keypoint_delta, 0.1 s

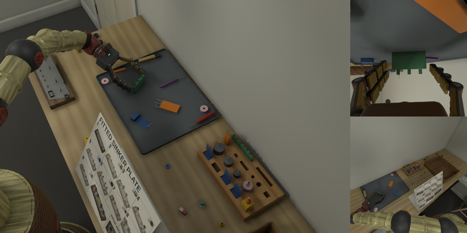R -181 1146 1021, 79 41 -45, 50 1 87, 99. Base. Camera 1196, -1 81 58, 100 1 0

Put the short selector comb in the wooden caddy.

R516469490471555518470554518 B500500500
